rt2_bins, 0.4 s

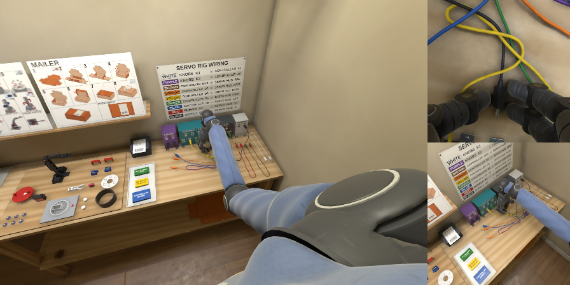R 864 -494 24, 1 0 -100, 20 98 0, 18, tips 0 -21 177, 15 20 178, -15 19 178. Base. Head -34 45. Camera 125 -52 944, 59 -39 -71, -55 -83 0

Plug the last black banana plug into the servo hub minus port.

0 127 129 125 127 127 134 224 128 128 128 128 128 128 128 128 128 128 128 128 128 128
